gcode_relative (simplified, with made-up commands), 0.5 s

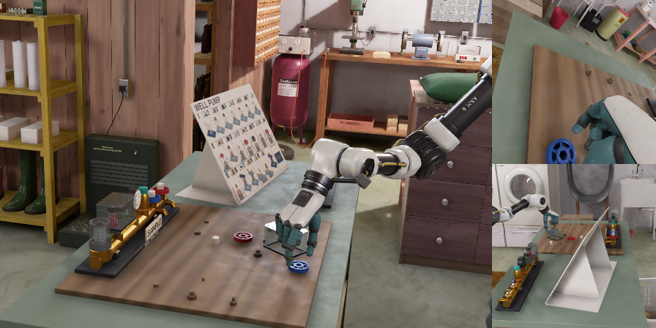R 520 -455 928, 0 0 -100, 99 -10 0, 35, tips 15 12 124, 15 81 125, 7 44 74, -10 40 66, -22 38 59. Base. Camera 1593 158 1482, -78 -56 -28, -59 81 4

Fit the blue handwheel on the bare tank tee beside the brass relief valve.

G91 G1 X-1.2 Y-1.5 Z-12.8 A-0.3 B0.3 C0.5 S34.9
